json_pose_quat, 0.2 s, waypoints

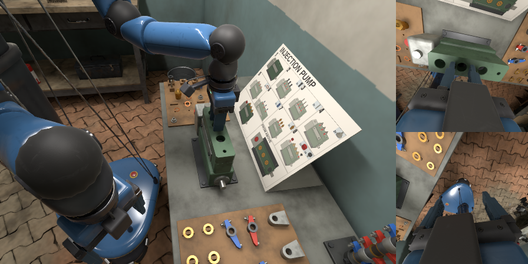R 333 -360 182, 0 0 -100, -50 -87 0, 94. L 514 -51 174, 0 0 -100, 24 -97 0, 34. Base. Camera 476 -474 590, -2 67 -74, 100 7 3
{"right": {"position": [0.333, -0.360, 0.182], "rotation": [0.001, -0.966, 0.259, 0.000], "gripper": 0.094}, "left": {"position": [0.514, -0.051, 0.174], "rotation": [0.001, -0.993, -0.119, -0.002], "gripper": 0.034}, "base": [0.000, 0.000, 0.000]}

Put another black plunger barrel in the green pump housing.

{"right": {"rotation": [-0.002, -0.966, 0.259, 0.001]}, "left": {"position": [0.514, -0.051, 0.175], "rotation": [-0.001, -0.993, -0.117, -0.002], "gripper": 0.031}}
